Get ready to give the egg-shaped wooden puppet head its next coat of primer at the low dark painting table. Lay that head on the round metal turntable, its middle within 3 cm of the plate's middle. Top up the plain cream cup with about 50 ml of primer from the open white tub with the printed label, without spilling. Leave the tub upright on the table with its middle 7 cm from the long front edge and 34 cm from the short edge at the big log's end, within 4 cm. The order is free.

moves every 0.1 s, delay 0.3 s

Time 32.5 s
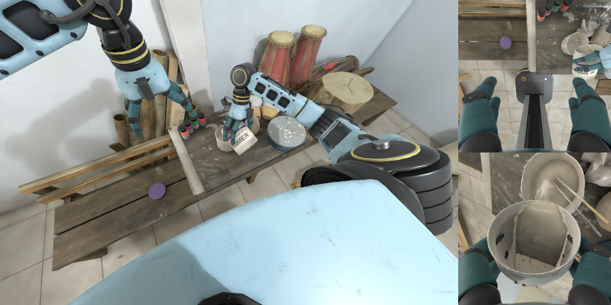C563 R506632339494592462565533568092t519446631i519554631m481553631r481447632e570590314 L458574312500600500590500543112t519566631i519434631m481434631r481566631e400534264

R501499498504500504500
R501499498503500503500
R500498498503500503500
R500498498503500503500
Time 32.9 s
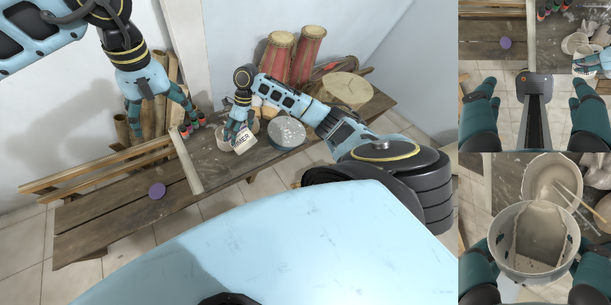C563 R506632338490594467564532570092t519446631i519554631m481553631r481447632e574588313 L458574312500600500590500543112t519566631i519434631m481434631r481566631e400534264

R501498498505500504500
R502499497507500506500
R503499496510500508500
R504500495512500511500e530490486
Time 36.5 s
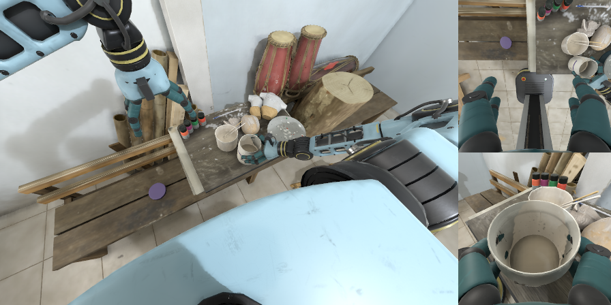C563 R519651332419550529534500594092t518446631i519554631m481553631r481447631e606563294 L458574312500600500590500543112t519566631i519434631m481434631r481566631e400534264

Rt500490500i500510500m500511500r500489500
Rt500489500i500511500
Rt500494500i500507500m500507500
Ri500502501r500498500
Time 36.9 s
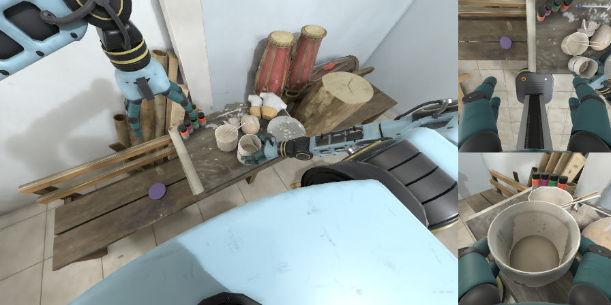C563 R519651332419550529534500594101t518441630i519559631m481557631r481443631e606563294 L458574312500600500590500543112t519566631i519434631m481434631r481566631e400534264

R501497498t500502501i500499501
R504493497
R507485496i500499500
R511476495500500499500
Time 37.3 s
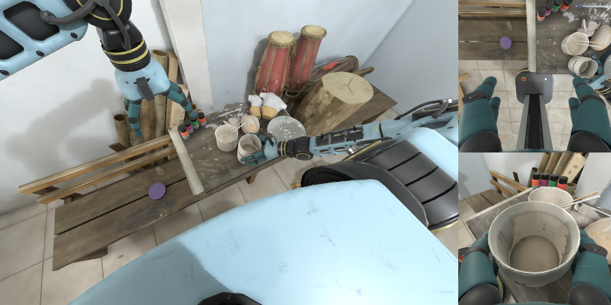C563 R519651333419550529534500594112t518433631i519567631m481566631r481434631e606563294 L458574312500600500590500543112t519566631i519434631m481434631r481566631e400534264

R512465495499500497500
R512455495498500494500
R509451495497500492500
R504451496497500491500
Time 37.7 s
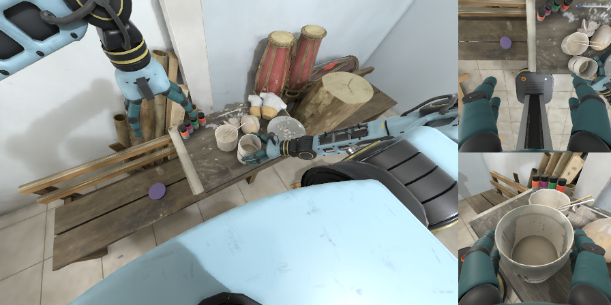C563 R522646332419551529534500594112t518434631i519566631m481566631r481434631e607555294 L458574312500600500590500543112t519566631i519434631m481434631r481566631e400534264

R500458497497500491500
R497466499497500491500
R497478499
R498487499499499496500
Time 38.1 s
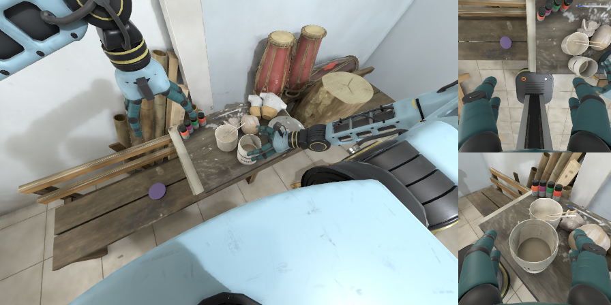C563 R525632331424558528534500594112t518434631i519566631m481566631r481434631e606536292 L457574312500600500590500543112t519566631i519434631m481434631r481566631e400534264

hold
R499498498
hold
hold
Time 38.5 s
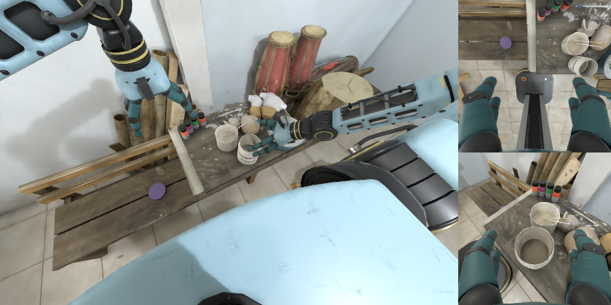C563 R525625331428564526534500594112t518434631i519566631m481566631r481434631e604529292 L458574312500600500590500543112t519566631i519434631m481434631r481566631e400534264

hold
Rt500498499i500502499m500502499r500498499
Rt500490495i500510495m500510495r500490495
Rt500480488i500520488m500520488r500480488
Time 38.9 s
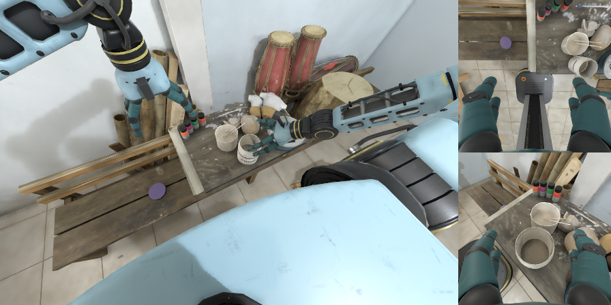C563 R524625331428564526534500594112t518434631i519566631m481566631r481434631e604529292 L458574312500600500590500543112t519566631i519434631m481434631r481566631e400534264

Rt500476484i500524484m500524484r500475484
Rt500481487i500520486m500520486r500480486
Rt500490492
Rr500495495
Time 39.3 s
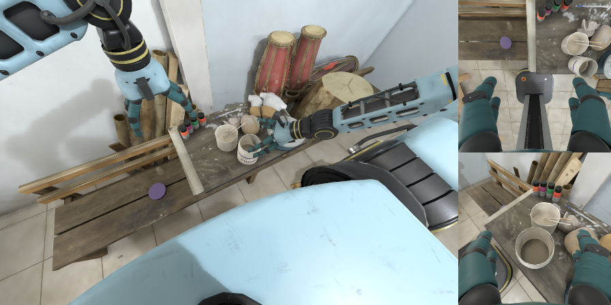C563 R524625331428564526534500594112t518420624i519579625m481579625r481422625e604529292 L458574312500600500590500543112t519566631i519434631m481434631r481566631e400534264

hold
Rt500501500i500499500m500499500r500501500
R501499503500499499500t500513508i500487508m500486508r500513508
R501499509500497496500t500513509i500487508m500487508r500513509
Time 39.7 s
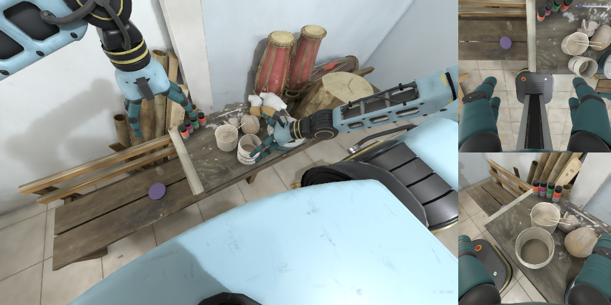C563 R524625331428564526534500594112t518406613i519594613m481594613r481406613e604529292 L458574312500600500590500543112t519566631i519434631m481434631r481566631e400534264

R502498518500493493500t500513508i500488508m500487508r500513508
R502497527500489489500t500505503i500495503m500495503r500505503
R502497537500484486500t500505503i500495503m500495504r500504502
R500497545500480483500i500496503m500496503r500504503e422461545
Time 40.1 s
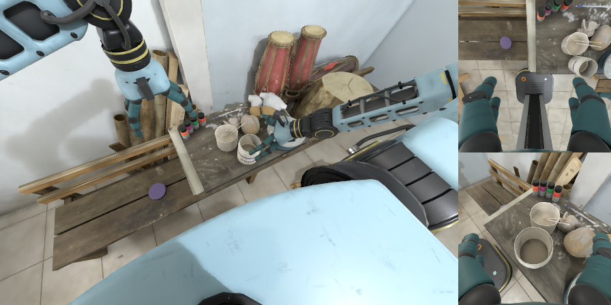C563 R525625332429566525532499595112t518418621i519584620m481583620r481417620e601526295 L458574312500600500590500543112t519566631i519434631m481434631r481566631e400534264

R498497550500477480500i500494503m500496502r500505503e415471542
R497496553500475479500t500508503i500486506m500488505r500513506e421485535
R498496554500475478500t500499500i500499501m500499501r500501501e438499529
R499496555500475478500t500498499r500498499e458513525
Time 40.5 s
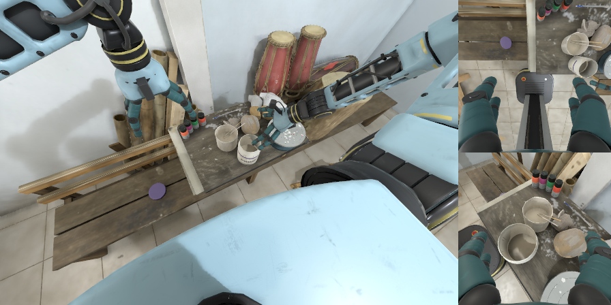C563 R527624344437576514515495599112t518424625i519578624m481578624r481422624e579514309 L457574312500600500590500543112t519566631i519434631m481434631r481566631e400534264

R501497552501478479500i500505498e474521522
R503497548501481480500m500502499e482524520
R503497540502485483500e486523517
R503497531502488487500e489520513
